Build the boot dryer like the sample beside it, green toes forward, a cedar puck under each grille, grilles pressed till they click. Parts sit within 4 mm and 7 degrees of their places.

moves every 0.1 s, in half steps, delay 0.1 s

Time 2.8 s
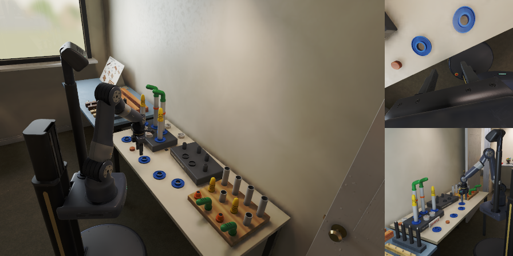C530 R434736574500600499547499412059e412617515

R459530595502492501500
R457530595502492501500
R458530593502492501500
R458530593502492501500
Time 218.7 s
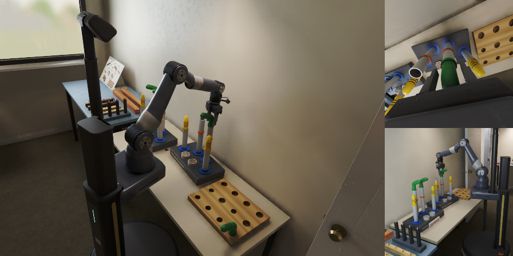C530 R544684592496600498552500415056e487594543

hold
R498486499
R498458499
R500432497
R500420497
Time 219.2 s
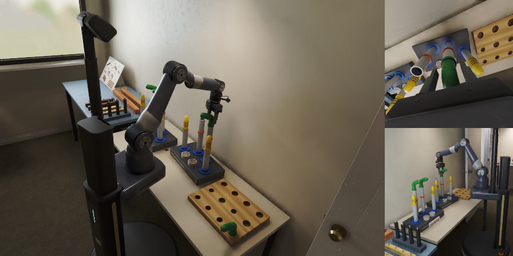C530 R544680592496600498552500415056e486593542

R505426486
R518444455
R532470427501500498500
R538500411501498498500
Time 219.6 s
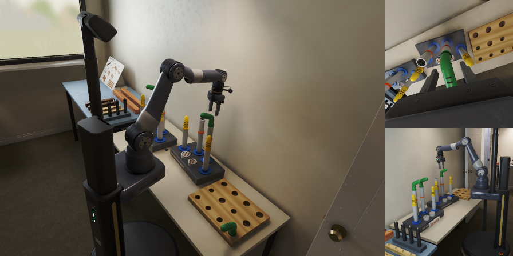C530 R546665588496600498552500415056e483590538

R539522407501498498500
R542536404501498498500
R541538405
R539540407500498497500
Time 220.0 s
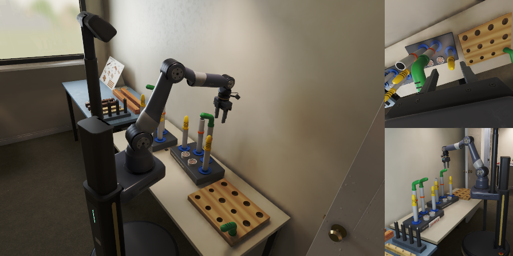C530 R555668568497600499553501415056e485588529

R539540407500498497500
R537540407501498498500
R535542406501498498500
R532542406500498497500
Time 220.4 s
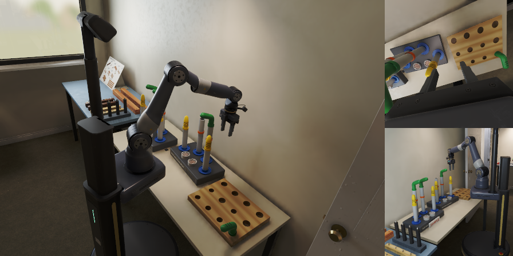C530 R563677547499600500555501416056e489589523

R528540405500498497500
R524540404
R519540402501498498500
R515542401
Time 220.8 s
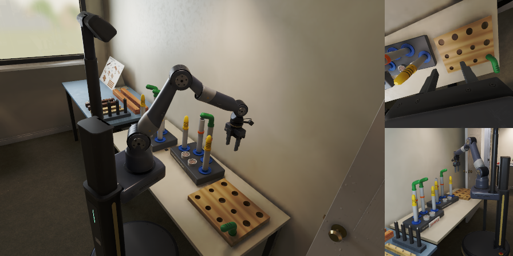C530 R570687526500600500556501417056e495591516

R509540402500498497500
R507540402500498497500
R502540401
R499542401501498498500
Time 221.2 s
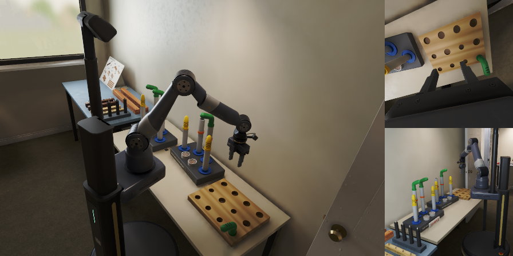C530 R572696504501600501557501418056e500594507

R498540402
R497540401500498497500
R498542402
R500546404500498497500
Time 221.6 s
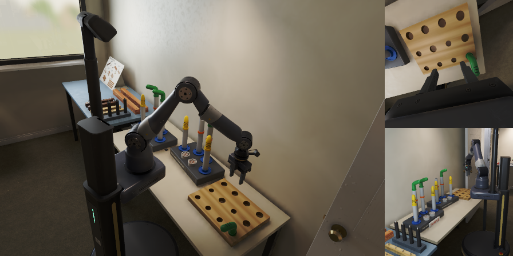C530 R572705482502600502558501419056e504598496

R500556409
R498566418500498500500
R499574432500498500500
R500580449500498497500
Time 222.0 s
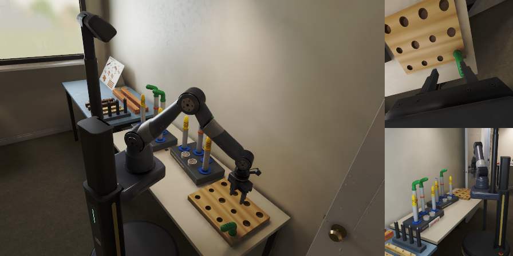C530 R572718462503600503560501420056e509606485

R498576469
R498562485
R498544496
R498520499
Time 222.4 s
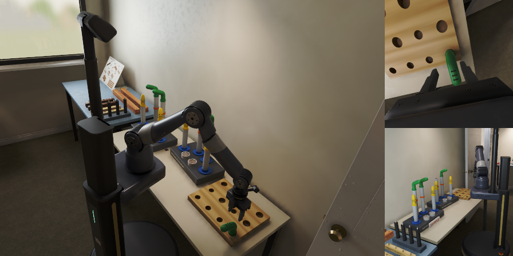C530 R572734454504600503560500420056e515616478

hold
R499498502
hold
hold
hold
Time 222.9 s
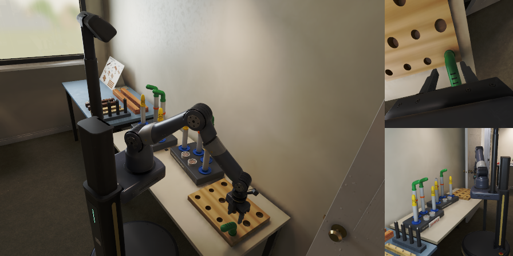C530 R571737454504600503560500420056e516618477

R497498503
hold
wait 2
R503530500
R505562497
